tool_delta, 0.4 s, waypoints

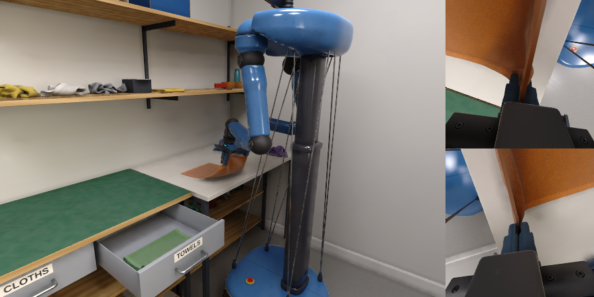R 148 456 1612, -19 97 16, -76 -24 60, 6. L 10 456 1444, -20 97 15, 76 25 -60, 7. Base. Camera 1383, 0 25 97, 100 -1 0

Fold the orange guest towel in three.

R500500500500500500501 L500500500500500500493 B500500500
